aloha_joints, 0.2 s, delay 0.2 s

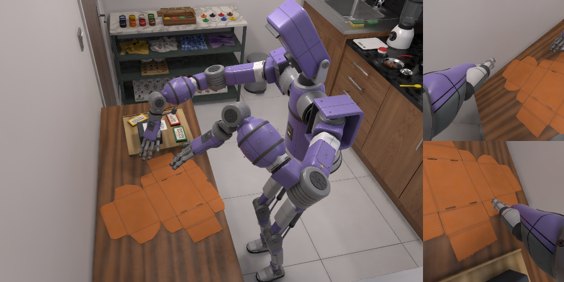R joints 82 29 -80 44 92 -63 -41, 589 -221 941, -16 -21 -97, 59 76 -26, 28, tips 56 104 74, 26 141 101, 4 153 102, -18 145 98. L joints 99 57 -62 113 75 -94 47, 456 212 1233, -7 2 -100, -99 9 7, 29, tips 56 -104 74, 26 -141 100, 5 -153 102, -17 -145 97. Torso joints 526. Base. Camera 619 964 2030, -18 -72 -67, -98 22 2
[1.736, 0.993, -1.086, 1.979, 1.302, -1.637, 0.813, 0.30, 0.056, -0.104, 0.074, 0.026, -0.141, 0.100, 0.005, -0.153, 0.102, -0.017, -0.145, 0.097, 1.436, 0.500, -1.389, 0.776, 1.609, -1.093, -0.723, 0.29, 0.056, 0.104, 0.074, 0.026, 0.141, 0.101, 0.004, 0.153, 0.102, -0.018, 0.145, 0.098, 0.526, 0.000, 0.000, 0.000]

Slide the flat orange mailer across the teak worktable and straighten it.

[1.532, 1.070, -1.137, 2.029, 1.213, -1.461, 0.762, 0.30, 0.055, -0.103, 0.075, 0.026, -0.144, 0.097, 0.005, -0.153, 0.102, -0.017, -0.145, 0.097, 1.402, 0.462, -1.377, 0.703, 1.610, -1.065, -0.774, 0.29, 0.056, 0.104, 0.074, 0.026, 0.143, 0.097, 0.005, 0.153, 0.102, -0.018, 0.145, 0.098, 0.526, 0.000, 0.000, 0.000]
